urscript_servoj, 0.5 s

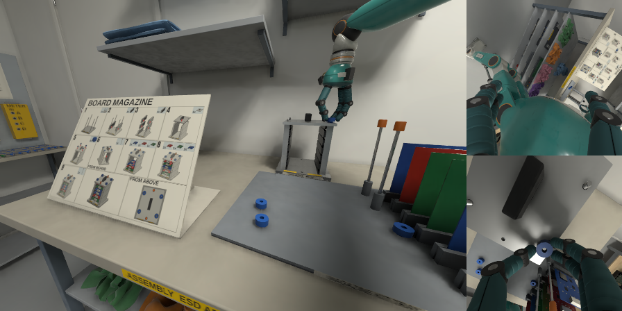R joints 48 118 -52 79 116 -84 104, 308 -665 213, 2 -2 -100, -55 -83 0, 22, tips 0 -21 145, 12 18 147, -12 17 147. L joints -53 30 52 131 -61 87 -59, 94 363 85, 40 -71 -58, 61 -27 75, 126, tips 0 75 145, 12 -74 147, -12 -74 147. Torso joints 478. Base. Head -46 16. Camera 173 -67 229, 67 -69 -28, -72 -70 0
servoj([0.8457, 2.0554, -0.9158, 1.3712, 2.0304, -1.4617, 1.8138]) # right
rq_move(211) # right
set_thumb([0.000, -0.021, 0.145]) # right
set_index([0.012, 0.018, 0.147]) # right
set_middle([-0.012, 0.017, 0.147]) # right
servoj([-0.9240, 0.5277, 0.9104, 2.2943, -1.0582, 1.5160, -1.0301]) # left
rq_move(0) # left
set_thumb([0.000, 0.075, 0.145]) # left
set_index([0.012, -0.074, 0.147]) # left
set_middle([-0.012, -0.074, 0.147]) # left
set_torso([0.478])
set_base([0.000, 0.000, 0.0000])
set_head([-0.8012, 0.2804])

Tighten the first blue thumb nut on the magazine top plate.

servoj([0.8577, 2.0549, -0.9305, 1.3743, 2.0311, -1.4557, 1.3792]) # right
rq_move(193) # right
set_thumb([0.000, -0.024, 0.145]) # right
set_index([0.012, 0.023, 0.147]) # right
set_middle([-0.012, 0.023, 0.146]) # right
set_base([0.000, 0.000, 0.0001])
